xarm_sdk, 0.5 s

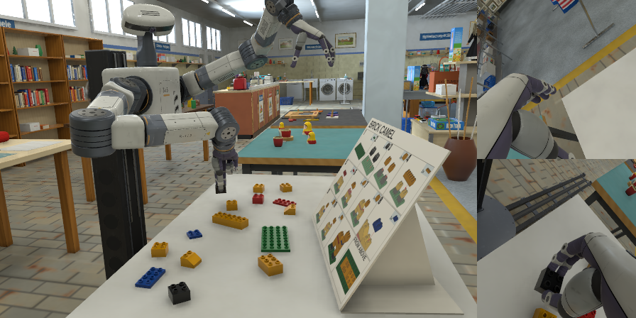R 377 -230 62, 0 0 -100, -28 96 0, 25, tips 15 27 124, 24 67 125, 6 67 125, -10 41 57, -22 41 52. L 629 -11 409, 0 0 -100, -100 0 0, 96, tips 15 12 123, 21 -106 124, 4 -106 125, -13 -107 122, -28 -104 102. Base. Camera 715 -1287 383, -25 94 -22, 97 25 -4
right.set_servo_cartesian([377.0, -230.3, 62.0, 179.8, -0.1, -163.5])
right.set_gripper_position(225)
right.move_thumb(15.0, 26.5, 124.1)
right.move_index(23.6, 66.6, 125.5)
right.move_middle(6.0, 67.2, 124.8)
right.move_ring(-9.8, 41.1, 57.1)
right.move_little(-21.7, 41.2, 52.4)
left.set_servo_cartesian([629.3, -10.7, 408.6, 180.0, 0.0, -90.0])
left.set_gripper_position(850)
left.move_thumb(15.1, 12.0, 123.1)
left.move_index(21.1, -105.7, 124.2)
left.move_middle(4.0, -106.2, 125.3)
left.move_ring(-12.5, -106.9, 121.5)
left.move_little(-28.1, -104.4, 102.2)
base.move(0.0, 0.0, 0.0)

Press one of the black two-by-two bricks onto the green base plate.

right.set_servo_cartesian([422.4, -274.3, 63.5, 179.9, 0.0, -185.4])
right.set_gripper_position(92)
right.move_thumb(19.1, 61.0, 109.9)
right.move_index(21.0, 46.6, 118.5)
right.move_middle(5.4, 50.4, 117.8)
right.move_ring(-10.7, 42.7, 55.5)
right.move_little(-21.7, 42.0, 50.7)
left.set_servo_cartesian([629.5, -10.7, 408.5, 180.0, 0.0, -90.0])
base.move(0.0, 0.2, 0.0)
